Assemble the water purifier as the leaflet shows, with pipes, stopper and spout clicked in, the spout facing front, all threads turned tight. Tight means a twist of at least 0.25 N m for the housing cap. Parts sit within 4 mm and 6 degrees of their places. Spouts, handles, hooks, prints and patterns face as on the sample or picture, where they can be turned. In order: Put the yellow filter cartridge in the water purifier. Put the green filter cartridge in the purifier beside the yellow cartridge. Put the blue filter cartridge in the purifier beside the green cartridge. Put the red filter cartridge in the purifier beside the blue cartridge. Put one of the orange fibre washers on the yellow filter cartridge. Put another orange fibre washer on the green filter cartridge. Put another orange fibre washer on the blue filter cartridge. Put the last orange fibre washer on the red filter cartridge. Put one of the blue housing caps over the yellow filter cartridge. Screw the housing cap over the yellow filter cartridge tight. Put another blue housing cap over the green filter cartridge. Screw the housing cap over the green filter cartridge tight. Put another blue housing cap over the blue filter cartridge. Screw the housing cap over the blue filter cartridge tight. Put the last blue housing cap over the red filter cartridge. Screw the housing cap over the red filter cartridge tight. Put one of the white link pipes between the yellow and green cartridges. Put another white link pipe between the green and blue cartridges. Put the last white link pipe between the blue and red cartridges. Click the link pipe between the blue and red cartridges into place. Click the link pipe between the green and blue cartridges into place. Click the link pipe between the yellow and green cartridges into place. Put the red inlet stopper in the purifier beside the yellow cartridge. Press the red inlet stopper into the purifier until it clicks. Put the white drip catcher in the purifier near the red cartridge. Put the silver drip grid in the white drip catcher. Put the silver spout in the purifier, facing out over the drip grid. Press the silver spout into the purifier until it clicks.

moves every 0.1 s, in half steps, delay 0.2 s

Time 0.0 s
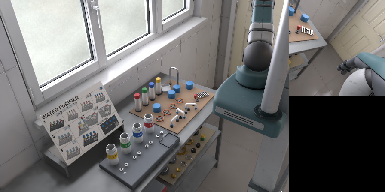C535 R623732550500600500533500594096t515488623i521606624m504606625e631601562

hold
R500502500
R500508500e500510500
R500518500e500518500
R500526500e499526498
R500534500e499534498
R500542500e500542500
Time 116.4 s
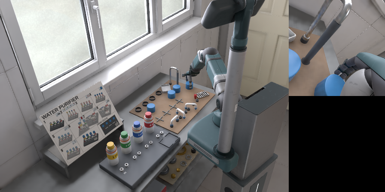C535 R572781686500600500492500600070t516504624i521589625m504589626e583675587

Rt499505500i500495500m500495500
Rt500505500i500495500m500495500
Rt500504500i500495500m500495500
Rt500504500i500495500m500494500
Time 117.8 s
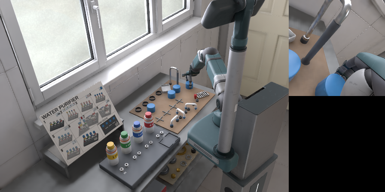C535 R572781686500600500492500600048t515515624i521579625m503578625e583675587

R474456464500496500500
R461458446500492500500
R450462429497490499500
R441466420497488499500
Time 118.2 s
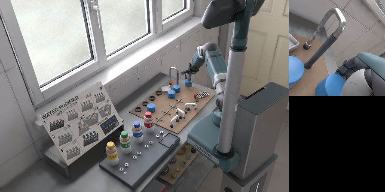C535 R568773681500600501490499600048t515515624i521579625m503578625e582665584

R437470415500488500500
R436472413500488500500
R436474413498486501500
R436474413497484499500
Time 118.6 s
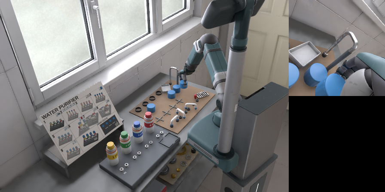C535 R557766664500600501482499598048t515515624i521579625m503578625e577649576

R435474416498484501500
R435474416498484501500
R436474413498482501500
R436474413498482501500
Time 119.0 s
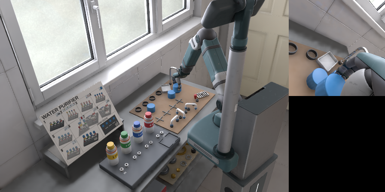C535 R543760645500600501471499596048t515515624i521579625m503578625e571638567

R434474414498482501500
R433472412498480501500
R433472412500480500500
R433474412500478500500
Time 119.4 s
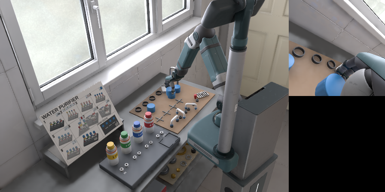C535 R530754626500600501458499591048t515515624i521579625m503578625e566629556

R434474414498478501500
R434474414498478501500
R433472412498476501500
R432472410498476501500
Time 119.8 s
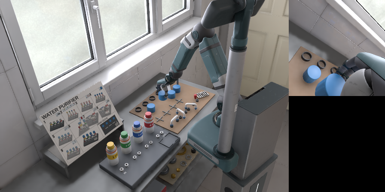C535 R517748607500600501444499583048t515515624i521579625m503578625e563622544

R432474410498476501500
R432476410498476501500
R432480410498474501500
R432484410500474500500
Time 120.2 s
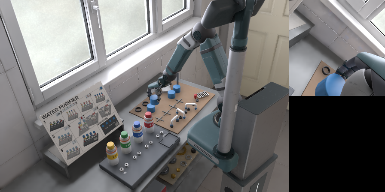C535 R505743591500600501432499573048t515515624i521579625m503578625e562618533

R432490409500474500500
R431494407498474501500
R430496405498474501500
R432498406498474501500
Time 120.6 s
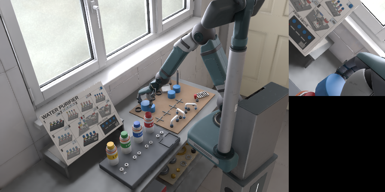C535 R490739569500600501417499556048t515515624i521579625m503578625e559616525

R432500406500474500500
R432502406498474501500
R431500407498476501500
R432500406498476501500
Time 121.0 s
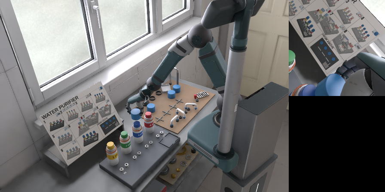C535 R476738550500600501408500539048t515515624i521579625m503578625e554617520

R433500403498478501500
R432500406498478501500
R432504406500478500500
R437504411499480503500
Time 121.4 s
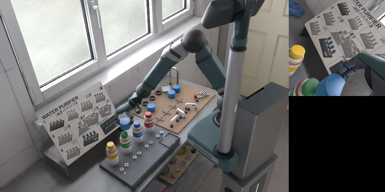C535 R462738530500600501402500522048t515515624i521579625m503578625e547619514

R447504421499484503500
R457502439498488501500
R471502458500492500500t500520497
R484500477
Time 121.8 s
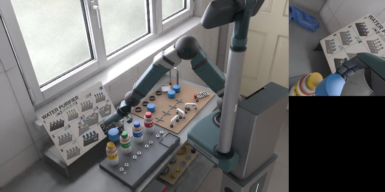C535 R449739512500600501400500507048t515515624i521579625m503578625e540624508

R494500487
Rm501493499
R500500500500500500500
hold
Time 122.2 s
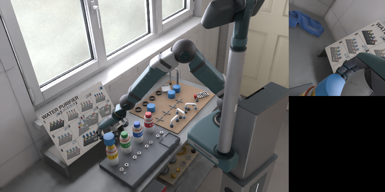C535 R445740506500600500400500503048t514515624i521578625m503578625e537626506

R502504499
R504512498499500503500
R504520498499502503500
R503530501
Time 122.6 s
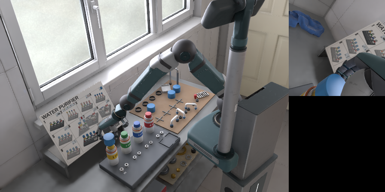C535 R445740506500600500400500503049t514515624i521578625m504578625e537626506

R501532502
R500528500t502521496
R500518500
R502512499
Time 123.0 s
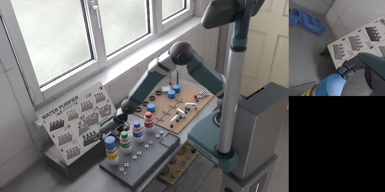C535 R445746505499600500400499504049t514515624i521578625m504578625e534628506

R500506500
hold
hold
hold
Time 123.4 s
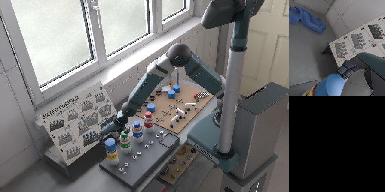C535 R445749505499600500400499504048t514515624i521578625m504578625e532630506

Rt502515498i500489499m500494499
Rt501505500i500496500m500498500
Rt500499500i500501500m500501500
Rt500497500i500503500m500503500
R502500499t500495500i500505500m500505500
Rt501491500i500510500m500509500
Rt501493500i500506500
Rt501496500m500504500
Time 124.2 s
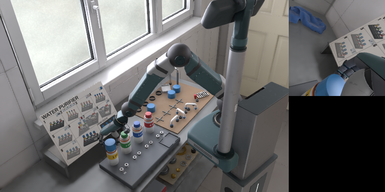C535 R445749505499600500400499504056t514511624i521582626m504582626e532630506

R498498501499500503500
R490490503502500513500
R479484499501498521500t500501500
R473490477501494515500
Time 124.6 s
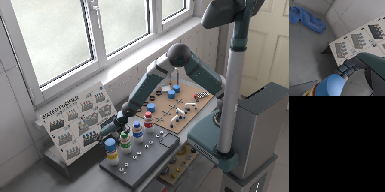C535 R445749505498600500400498504069t515505624i521588626m504589626e532630506

R467496458500492504500m500500499
R452500465501494502500
R441500484t500509501
R443500514500502500500t497511500
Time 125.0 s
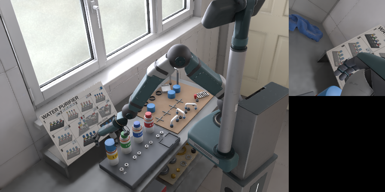C535 R441747502488599500401488501075t515499624i521588626m504589626e531631504

R453500536500506500500t495510500
R476502552500508500500t490506500
R503502556500510500500t491501500
R529502551500508500500t493497500
